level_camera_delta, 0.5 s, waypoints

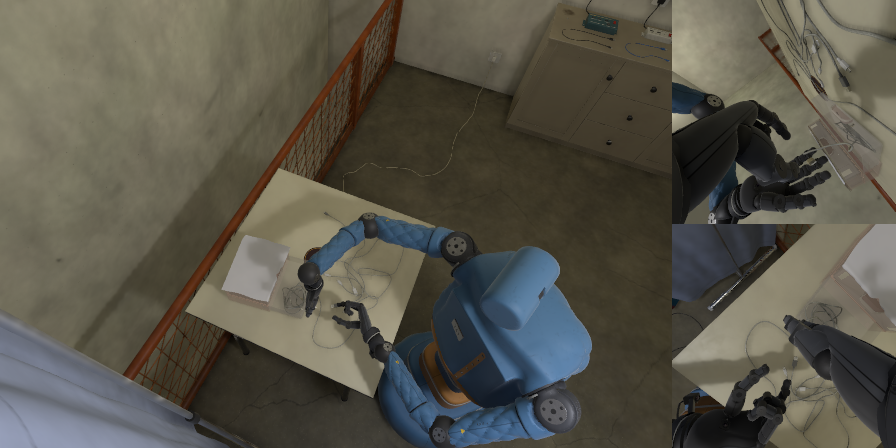R 21 1433 533, 73 65 -20, -63 76 17, 28, tips 58 103 74, 33 143 97, 6 153 101, -22 144 97. L 53 1467 535, -95 9 29, -29 0 -96, 23, tips 17 -19 124, 26 -72 125, 6 -44 75, -13 -40 67. Camera 2377, 2 85 52, 100 -3 0

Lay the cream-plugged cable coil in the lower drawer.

R504498497500500500499t500500500i500500500m500499501r500501499 L494504501500500500499t500499500i500500499m500499500r500500501
